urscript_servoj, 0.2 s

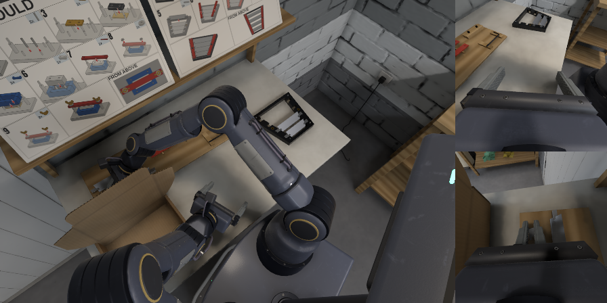R joints -5 62 5 77 35 30 -96, 607 42 875, 21 67 -71, 95 -31 -1, 11. L joints -37 43 0 132 126 34 5, 279 -155 949, 4 -84 -54, -100 -6 1, 110. Torso joints 526. Base. Camera 138 99 1755, 25 -41 -88, -82 -58 4
servoj([-0.0927, 1.0737, 0.0863, 1.3486, 0.6160, 0.5248, -1.6830]) # right
rq_move(230) # right
servoj([-0.6493, 0.7551, 0.0004, 2.2976, 2.2002, 0.5957, 0.0928]) # left
rq_move(0) # left
set_torso([0.526])
set_base([0.000, 0.000, 0.0000])

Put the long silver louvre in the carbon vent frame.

servoj([0.0036, 1.0076, 0.0979, 1.4134, 0.5943, 0.5799, -1.7327]) # right
rq_move(255) # right
